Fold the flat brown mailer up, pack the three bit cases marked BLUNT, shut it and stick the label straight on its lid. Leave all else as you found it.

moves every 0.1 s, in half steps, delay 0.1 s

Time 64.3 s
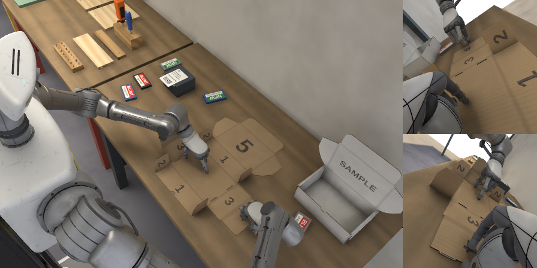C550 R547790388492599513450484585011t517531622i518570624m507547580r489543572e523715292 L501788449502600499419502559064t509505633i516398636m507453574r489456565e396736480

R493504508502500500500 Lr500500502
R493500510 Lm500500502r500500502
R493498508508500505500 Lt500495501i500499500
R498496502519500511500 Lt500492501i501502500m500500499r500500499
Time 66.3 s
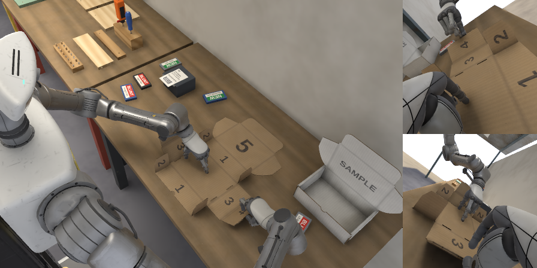C550 R545780391481592534453461579004t518539620i518570624m507547580r489543572e519719290 L501788449501600499419502559064t509506634i516397636m507453576r489456568e396736480

R513552485475500484500t499494502e513490513 Lt500485502i500510501m500500497r500500497
R507526492t499492502e507496509 Lt500487502i500508501m500500497r500499497
Lt500490502i500505501m500500497r500499497
R500498500 Lt500492501i500502500m500500497r500499498
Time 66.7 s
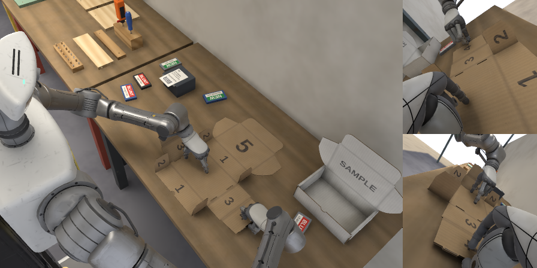C550 R548789387488597521451476584008t517534622i518570624m507547580r489543572e522717291 L501788449502600499419502559064t509505634i516398636m507453572r489455564e396736481

Rt500498500 Lt500493501i500501500m500499499
Lt500491501i500503500r500499500
R498500502 Lt500493501i500501500m500500501r500500501
R496506506496500498500 Lt500494501i501500500m500501502r500500502
R493510510494500498500 Lt500495501i500499500m500501503r500501503
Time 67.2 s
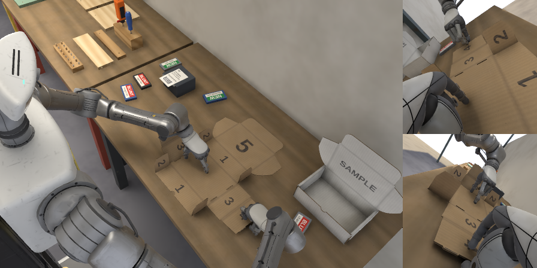C550 R548789387488597520451477584011t517531622i518570624m507547580r489543572e522717291 L501788449502600499419502559065t509506633i516398636m507452571r489455563e396736481

R489506513504500502500 Lm500500503r500501503
R487496513515500509500 Lt500496501i500498500m500500503r500501503
R489472509523500514500 Lm500500503
R491448509529500516500 Li500497500r500500502
